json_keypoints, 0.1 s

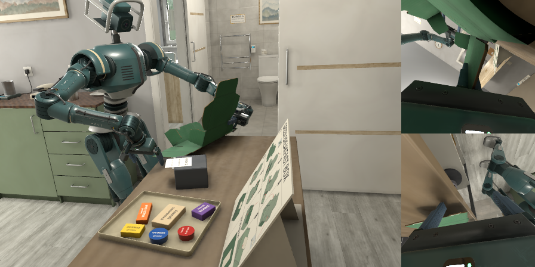R 393 -297 22, -12 50 -86, -98 -21 2, 110. L 558 104 83, -2 -100 3, 96 -2 -26, 3. Base. Camera 1205 -1227 522, -49 81 -31, 87 50 -6
{"right": {"points": [407.2, -356.6, 125.0, 456.0, -283.3, 20.7, 329.0, -310.9, 23.0]}, "left": {"points": [560.1, 224.2, 78.9, 569.0, 104.0, 79.6, 547.1, 104.6, 85.6]}, "base": [0.0, 0.0, 0.000]}

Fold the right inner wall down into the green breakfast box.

{"right": {"points": [406.2, -333.3, 143.8, 455.7, -260.4, 39.6, 328.7, -287.8, 41.2]}, "left": {"points": [560.3, 221.9, 75.2, 568.1, 101.8, 71.6, 548.4, 102.1, 77.0]}, "base": [-0.1, -0.2, 0.000]}
